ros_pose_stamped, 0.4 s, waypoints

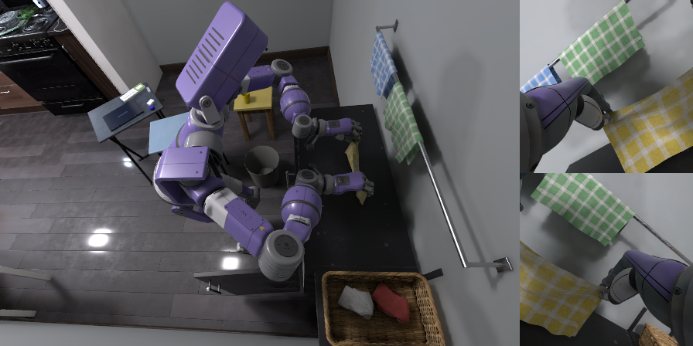R 588 -130 951, 65 0 -76, 76 0 65, 0, tips 15 37 124, 21 51 126, 4 50 125, -12 51 121. L 589 84 949, 65 -1 -76, -76 0 -65, 0, tips 15 -41 124, 21 -54 126, 4 -54 125, -12 -57 121. Base. Camera 349 -537 1750, -14 52 -84, 99 3 -15
right_pose: {position: {x: 0.5876, y: -0.1303, z: 0.9507}, orientation: {x: 0.665, y: 0.661, z: 0.246, w: 0.247}}
right_gripper: {position: 0.0000}
right_thumb: {thumb_x: 0.0153, thumb_y: 0.0374, thumb_z: 0.1245}
right_index: {index_x: 0.0213, index_y: 0.0513, index_z: 0.1260}
right_middle: {middle_x: 0.0041, middle_y: 0.0503, middle_z: 0.1252}
right_ring: {ring_x: -0.0119, ring_y: 0.0508, ring_z: 0.1207}
left_pose: {position: {x: 0.5894, y: 0.0845, z: 0.9493}, orientation: {x: -0.662, y: 0.665, z: -0.247, w: 0.243}}
left_gripper: {position: 0.0000}
left_thumb: {thumb_x: 0.0152, thumb_y: -0.0413, thumb_z: 0.1236}
left_index: {index_x: 0.0212, index_y: -0.0540, index_z: 0.1256}
left_middle: {middle_x: 0.0038, middle_y: -0.0540, middle_z: 0.1252}
left_ring: {ring_x: -0.0125, ring_y: -0.0571, ring_z: 0.1206}
base: {forward: 0.0000, left: 0.0000, turn_left: 0.000}

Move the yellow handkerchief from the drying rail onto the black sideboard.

right_pose: {position: {x: 0.4908, y: -0.1295, z: 0.8499}, orientation: {x: 0.683, y: 0.678, z: 0.192, w: 0.190}}
right_thumb: {thumb_x: 0.0165, thumb_y: 0.0562, thumb_z: 0.1176}
right_index: {index_x: 0.0199, index_y: 0.0381, index_z: 0.1210}
right_middle: {middle_x: 0.0043, middle_y: 0.0456, middle_z: 0.1228}
right_ring: {ring_x: -0.0123, ring_y: 0.0504, ring_z: 0.1201}
left_pose: {position: {x: 0.4926, y: 0.0851, z: 0.8489}, orientation: {x: -0.678, y: 0.684, z: -0.191, w: 0.190}}
left_thumb: {thumb_x: 0.0164, thumb_y: -0.0559, thumb_z: 0.1177}
left_index: {index_x: 0.0202, index_y: -0.0441, index_z: 0.1216}
left_middle: {middle_x: 0.0044, middle_y: -0.0493, middle_z: 0.1227}
left_ring: {ring_x: -0.0118, ring_y: -0.0569, ring_z: 0.1204}
base: {forward: 0.0001, left: 0.0000, turn_left: 0.000}
